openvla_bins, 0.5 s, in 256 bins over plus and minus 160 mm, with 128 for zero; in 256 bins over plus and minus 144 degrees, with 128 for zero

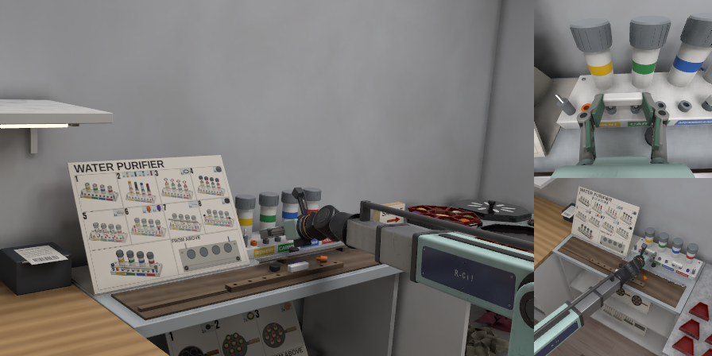R 19 149 1694, -62 16 77, 77 -7 63, 59. Base. Camera 495, 6 -98 -17

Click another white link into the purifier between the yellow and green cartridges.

130 123 125 128 128 128 130 128 128 128
